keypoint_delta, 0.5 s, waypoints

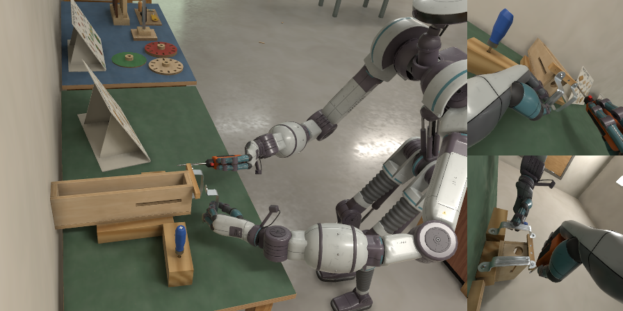R 69 921 1178, -95 4 -30, 25 -49 -84, 35, tips 21 32 153, 30 88 155, 6 88 154. L 72 991 1035, -31 26 92, 95 0 32, 2, tips 22 -46 153, 30 -68 155, 6 -68 155. Base. Camera 1888, 8 60 80, 99 -13 0

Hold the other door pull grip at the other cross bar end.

R499499513504493487497507512t503538486i500473492m500487496 L501500500496500499504500502t504476491i499516494m500509496 B500500500
